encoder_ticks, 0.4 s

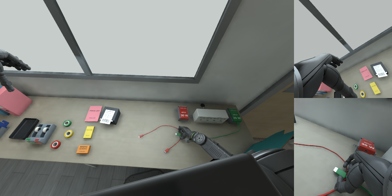R joints -16 34 -15 74 79 -15 -18, 359 -307 11, 7 42 -91, 99 -17 0, 15, tips 15 20 91, 14 59 92, 6 36 62, -8 34 56, -18 33 50. L joints 153 75 -131 118 88 -73 42, 466 326 588, 0 0 -100, -100 0 0, 81, tips 13 10 103, 18 -89 104, 3 -90 105, -11 -90 102, -24 -88 86. Torso joints 906. Base. Head -12 52. Camera 125 -15 819, 60 -13 -79, -21 -98 0
1870,2430,1883,2896,2952,1875,1838,15,15,20,91,14,59,92,6,36,62,-8,34,56,-18,33,50,3787,2897,555,3394,3052,1221,2521,81,13,10,103,18,-89,104,3,-90,105,-11,-90,102,-24,-88,86,906,0,0,2048,1913,2640

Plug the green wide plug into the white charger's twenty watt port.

1896,2416,1877,2852,3049,1849,1704,15,15,20,91,14,59,92,6,37,62,-8,34,55,-18,33,49,3787,2897,555,3394,3053,1221,2521,81,13,10,103,18,-89,104,3,-90,105,-11,-90,102,-24,-88,86,906,0,0,2048,1911,2640
